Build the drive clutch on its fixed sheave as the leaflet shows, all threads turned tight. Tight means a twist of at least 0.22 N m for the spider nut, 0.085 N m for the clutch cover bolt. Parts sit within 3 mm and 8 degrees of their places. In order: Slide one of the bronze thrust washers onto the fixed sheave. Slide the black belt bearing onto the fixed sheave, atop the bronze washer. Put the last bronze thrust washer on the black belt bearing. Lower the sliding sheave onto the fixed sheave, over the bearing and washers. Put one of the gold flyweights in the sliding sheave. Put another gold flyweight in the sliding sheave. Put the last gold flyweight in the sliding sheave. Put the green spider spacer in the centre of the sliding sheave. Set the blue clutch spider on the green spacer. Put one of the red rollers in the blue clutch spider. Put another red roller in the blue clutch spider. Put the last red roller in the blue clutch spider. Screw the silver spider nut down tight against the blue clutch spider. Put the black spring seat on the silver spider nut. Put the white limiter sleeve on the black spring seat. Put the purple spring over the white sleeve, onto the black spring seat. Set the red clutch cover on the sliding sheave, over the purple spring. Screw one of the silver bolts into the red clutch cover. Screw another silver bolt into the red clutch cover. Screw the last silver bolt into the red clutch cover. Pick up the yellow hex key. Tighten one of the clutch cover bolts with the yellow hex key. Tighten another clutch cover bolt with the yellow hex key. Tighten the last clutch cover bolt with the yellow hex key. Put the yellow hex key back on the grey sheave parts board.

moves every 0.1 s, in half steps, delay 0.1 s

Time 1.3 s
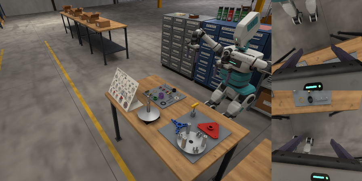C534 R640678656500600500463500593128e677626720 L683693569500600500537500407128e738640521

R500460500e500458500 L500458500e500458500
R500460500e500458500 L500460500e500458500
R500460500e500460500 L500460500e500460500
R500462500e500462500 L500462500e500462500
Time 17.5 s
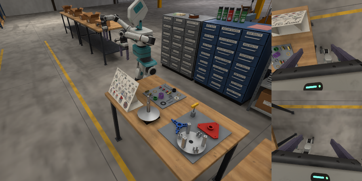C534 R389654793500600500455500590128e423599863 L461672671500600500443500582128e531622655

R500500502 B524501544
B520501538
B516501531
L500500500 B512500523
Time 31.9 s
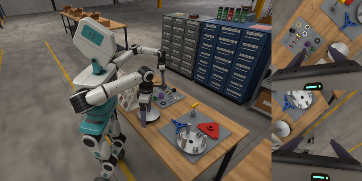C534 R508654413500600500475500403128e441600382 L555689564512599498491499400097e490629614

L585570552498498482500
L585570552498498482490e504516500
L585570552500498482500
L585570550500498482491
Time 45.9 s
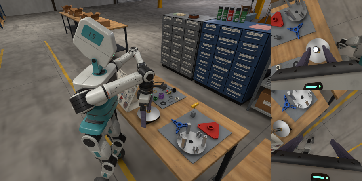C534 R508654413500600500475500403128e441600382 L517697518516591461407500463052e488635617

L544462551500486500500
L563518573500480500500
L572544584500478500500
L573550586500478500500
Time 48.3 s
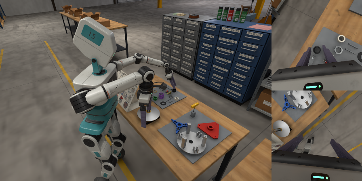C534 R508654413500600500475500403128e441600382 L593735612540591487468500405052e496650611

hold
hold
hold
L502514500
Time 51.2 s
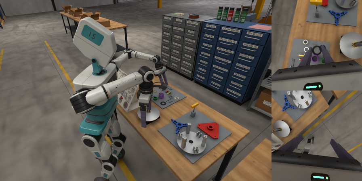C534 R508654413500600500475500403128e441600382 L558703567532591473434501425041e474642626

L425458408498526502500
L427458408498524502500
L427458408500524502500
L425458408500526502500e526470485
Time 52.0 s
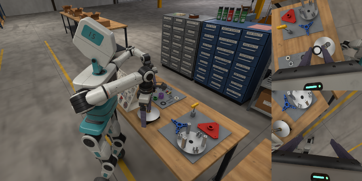C534 R508654413500600500475500403128e441600382 L526686527519591463411500454041e482634621

L453500443498516500500
L474510469
L493514491498504502500
L498510498
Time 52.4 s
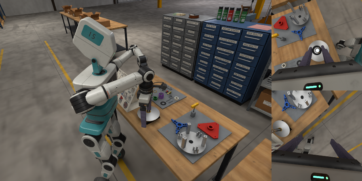C534 R508654413500600500475500403128e441600382 L518686517516591461407500463041e488630616

L500504500500500500500
hold
hold
hold
L500510502500500498500
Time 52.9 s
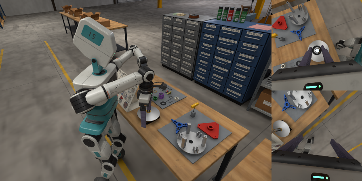C534 R508654413500600500475500403128e441600382 L517687517515591461407500463041e488631616

L500524502
L500536502
L500544500
L500548500
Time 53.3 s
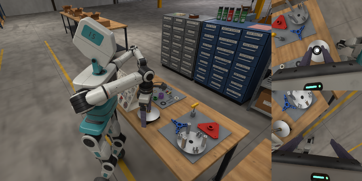C534 R508654413500600500475500403128e441600382 L518692517516591461407500463041e488633617

L500546500e502508500
L498538500
L498528500
L500524500
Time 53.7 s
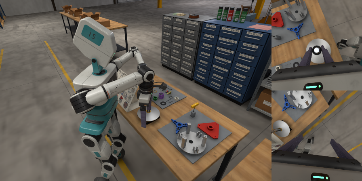C534 R508654413500600500475500403128e441600382 L518702517516591461407500463041e489635617

L500524500
L500528500
L500534500
L500544500
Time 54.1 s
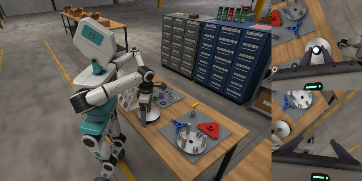C534 R508654413500600500475500403128e441600382 L518708517516591461407500463041e490637616

L500552502
L500556502
L500556500e513512488
L500556500
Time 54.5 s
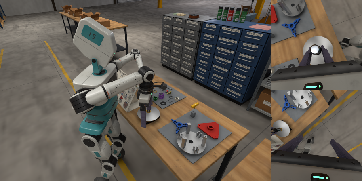C534 R508654413500600500475500403128e441600382 L518719517516591461407500463041e491641615

L500552500
L500538500
L500522500500500500510
L500510502500500500509
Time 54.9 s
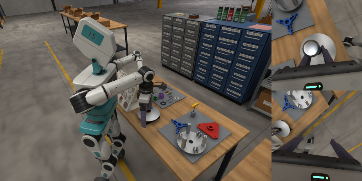C534 R508654413500600500475500403128e441600382 L518730517516591461407500463041e494644613

hold
L498500500
hold
hold
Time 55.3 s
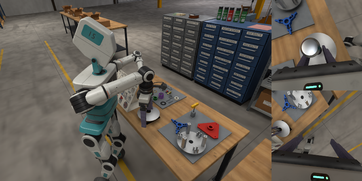C534 R508654413500600500475500403128e441600382 L518731518516591461407500463050e494644613

hold
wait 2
L500484500
L500462500
L502436500
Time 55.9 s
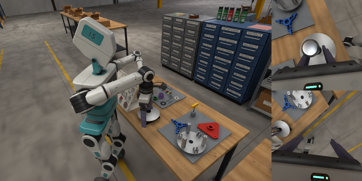C534 R508654413500600500475500403128e441600382 L517729517516591461407500463050e494644614

L502414500
L500398500e483462510
L500388500
L501384506
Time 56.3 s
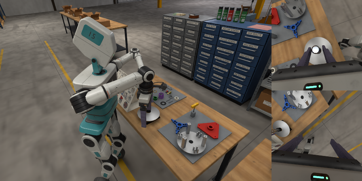C534 R508654413500600500475500403128e441600382 L518709518516590461407501463050e490638616

L504388516
L511412545500504500500
L519446578500508500500
L524494598500512502500
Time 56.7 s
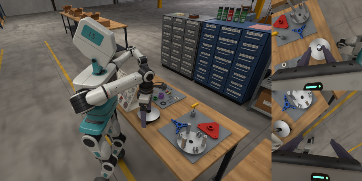C534 R508654413500600500475500403128e441600382 L519687525516590460406501465050e484634620

L526532604500512502500
L526552604502510500500
L524556602502510500500
L524558602502510500500
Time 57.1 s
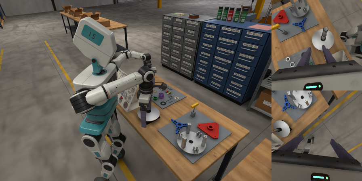C534 R508654413500600500475500403128e441600382 L525694547512590459404500473050e468643629

L526558604502510500503
L524556602502512500500e468518506
L524556602502512500500e480514502
L526556602502510500500e490508501
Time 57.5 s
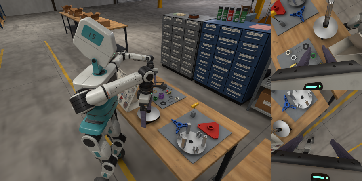C534 R508654413500600500475500403128e441600382 L530707570508590458402500482052e458648631

L524556602502510500500e498500500
L524556602502510500500e512498497
L524556600502510500500
L525558596502510498500
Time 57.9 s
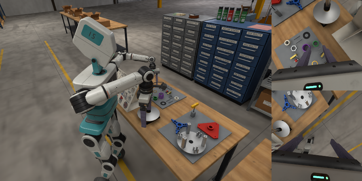C534 R508654413500600500475500403128e441600382 L535719592504590457401499489053e458649631

L523560590502510500500
L519558572504508500500
L512552549504506498500
L507536525
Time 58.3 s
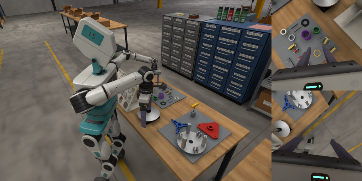C534 R508654413500600500475500403128e441600382 L539732610501590457400500496053e467646629

L503522508
L500510500
L500504500
hold
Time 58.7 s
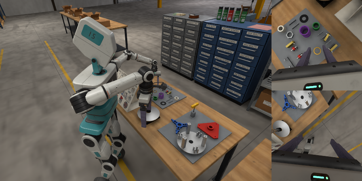C534 R508654413500600500475500403128e441600382 L540736612502591458400500497053e470646628

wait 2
L502516502
L502532502498500502500
L500544502
L502548502
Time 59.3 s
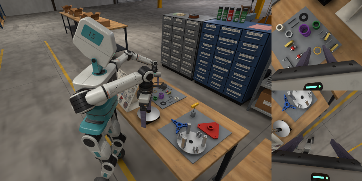C534 R508654413500600500475500403128e441600382 L540740612501591458400500497053e473646626

L500538500
L500522500500500500479
L500510500
hold
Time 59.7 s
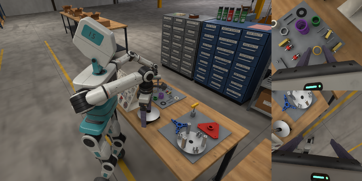C534 R508654413500600500475500403128e441600382 L540748612501590457400499497053e478648624

hold
hold
hold
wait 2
L500486498
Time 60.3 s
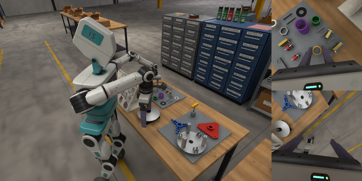C534 R508654413500600500475500403128e441600382 L540748612501590457400499497043e478648624

L497468492
L494448470
L488436447500498500500
L483432425500496500500
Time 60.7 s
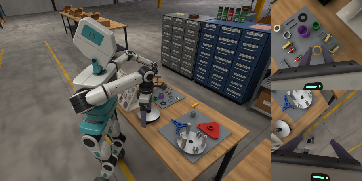C534 R508654413500600500475500403128e441600382 L539740608501591458400500497043e473647627

L480432414498494500500
L477434408498496500500
L477436404498496500500
L477436404498496502500
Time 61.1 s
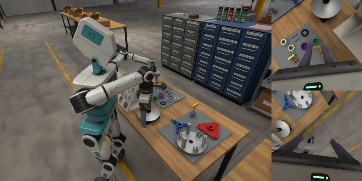C534 R508654413500600500475500403128e441600382 L534723586504591458400500492043e460648631

L477436404498496502500
L477438404498494500500
L477438404498494500500
L477436404498496502500
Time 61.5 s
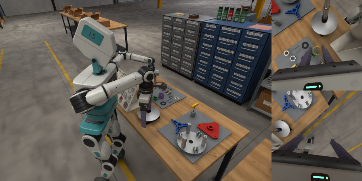C534 R508654413500600500475500403128e441600382 L530711568505591459401500488043e459647631

L477436404498496502500
L477438404498496500500
L477438404498496500500
L477438404498494500500
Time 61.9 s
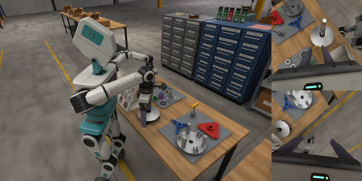C534 R508654413500600500475500403128e441600382 L524697547506591459401500485043e467644629

L477438404498494500500
L477448404498496500500e566458462
L477462406498496500500e563452456
L484496429498496500500e548476464
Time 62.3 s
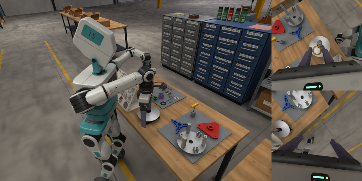C534 R508654413500600500475500403128e441599382 L519684525508591459402500482043e481637622

L491528457e528498481
L496534482e509502493
L498522496e500504500
L500508500
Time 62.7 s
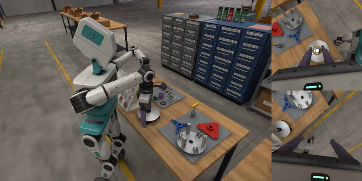C534 R508654413500600500475500403128e441600382 L517689517508591458402500480043e489633616

hold
hold
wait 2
L500512502
L500524502
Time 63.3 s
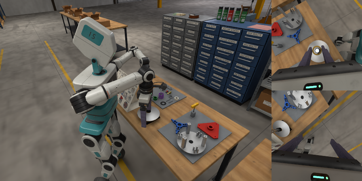C534 R508654413500600500475500403128e441600382 L517689517508590458402500480043e489634616

L500534502
L500542500
L498548500
L500548500500498500500
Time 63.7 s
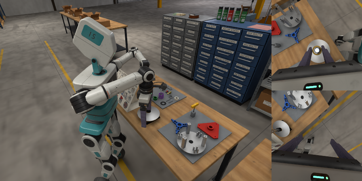C534 R508654413500600500475500403128e441600382 L517697517508591458402500480043e489636617

L500540500
L500530500
L500526500
L500524500
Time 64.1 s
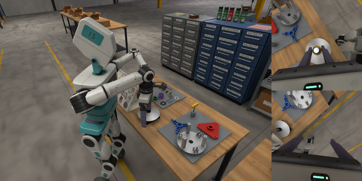C534 R508654413500600500475500403128e441600382 L517706517508591458402499479043e489639617

L500526500
L500528502
L500532500
L500538500
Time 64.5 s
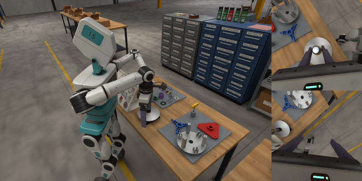C534 R508654413500600500475500403128e441600382 L517711517508591458402499479043e490641617

L500540500
L500540500e507506493
L500540500e506506497
L500538500e506510497
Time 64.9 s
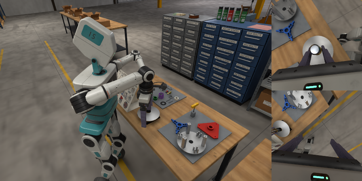C534 R508654413500600500475500403128e441600382 L517720517508591458402499479043e491643616

L500530502e504508498
L500518502500500500510
L500510500500500500509
hold
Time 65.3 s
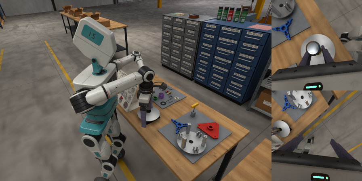C534 R508654413500600500475500403128e441599382 L517727517508590458402499479043e492645615

hold
hold
hold
hold
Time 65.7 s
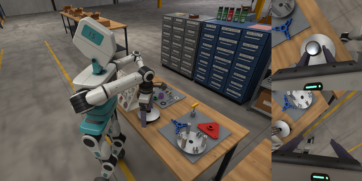C534 R508654413500600500475500403128e441600382 L517727517508591458402499479052e492645615

hold
L500484500
L500464500
L500438500
L500418500
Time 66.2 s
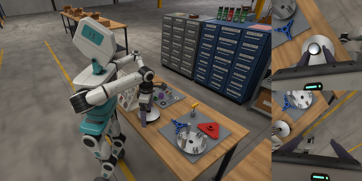C534 R508654413500600500475500403128e441599382 L517722517508591458402499479052e491644615

L500400500
L500390500
L500386500e494462501
L500392500
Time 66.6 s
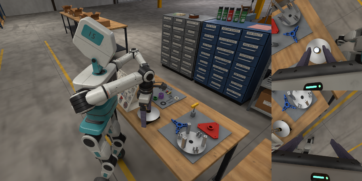C534 R508654413500600500475500403128e441599382 L517699517509590458402500479052e489639617

L500410498
L500430498
L502454500
L500476500
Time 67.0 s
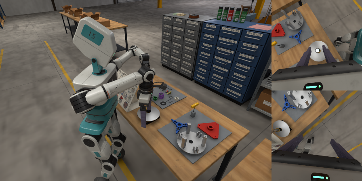C534 R508654413500600500475500403128e441599382 L517680517509590458402500479052e489632616

L500490500
hold
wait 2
B500500504
B500500517
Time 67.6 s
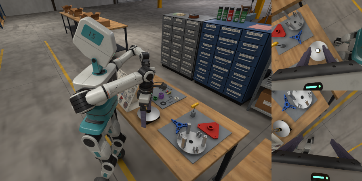C534 R508654413500600500475500403128e441599382 L517678517508590458402499479052e489631616

B500500534
R502500504 B500500549
B500500559
L500500502 B500500563
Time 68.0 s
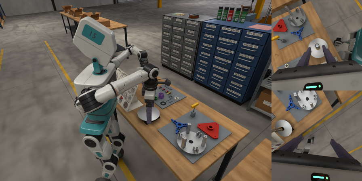C534 R516654422500600500484500401128e452599385 L515678527512591459404499470052e478631622

B500500561
B500500553
B500500539
B500500522
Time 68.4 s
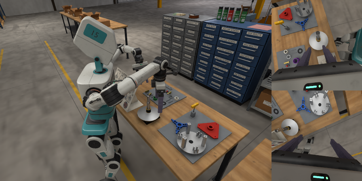C534 R529654442500600500502500400128e472599394 L509678545520590462412499453052e454631632

hold
R500500496 L502500496
hold
L500500500
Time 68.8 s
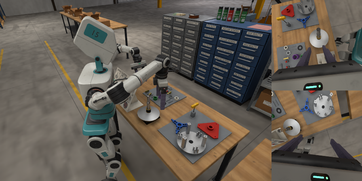C534 R531654446500600500506500400128e476599396 L507678548521590463413499450052e449631633

hold
hold
hold
R510512497500506500494 L499486506
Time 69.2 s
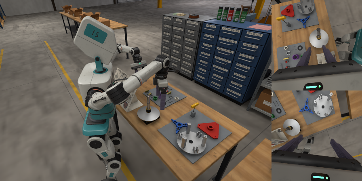C534 R531654446500600500506500400128e476599396 L507678548521590463413499450052e449631633

R523528491500516500480 L498474516502500502500
R539548485500526500500 L496486549509500505500
R552564480500536500477 L494504581517500508500
R562578477500544500500 L490522604520500512500
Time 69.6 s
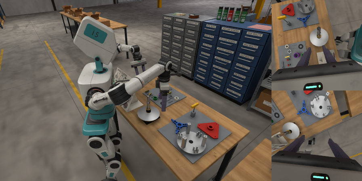C534 R535659444500600500495500400108e479602396 L506675553519592466413500450052e447631634

R570586476500548500483e534526516 L489536614522500514500
R573590473500550498500e540540515 L490542618524500513500
R573590473500550498482e544552515 L488544618524500513500
R571590471500550498500 L488542616523500511500
